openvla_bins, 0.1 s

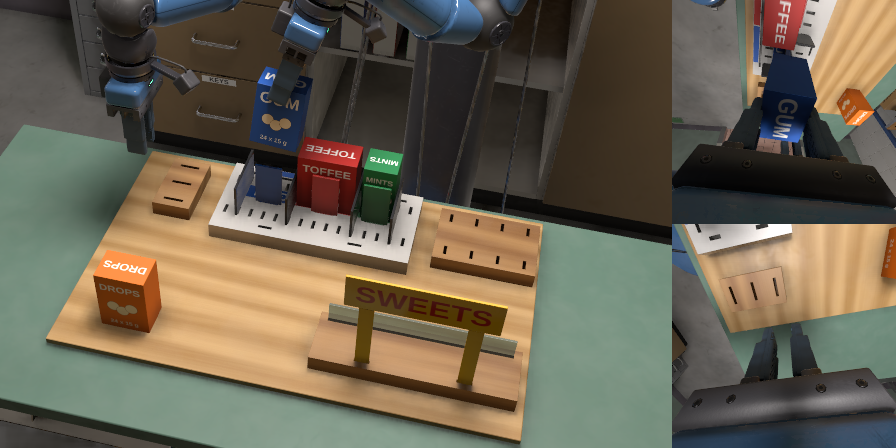R -289 -126 1434, -5 72 70, -22 67 -71, 20. L -74 -199 1383, -37 69 62, -20 59 -78, 49. Base. Camera 1078, 5 -72 -70

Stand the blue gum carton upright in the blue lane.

128 128 128 128 128 128 55 125 132 135 132 134 124 126 128 128 128
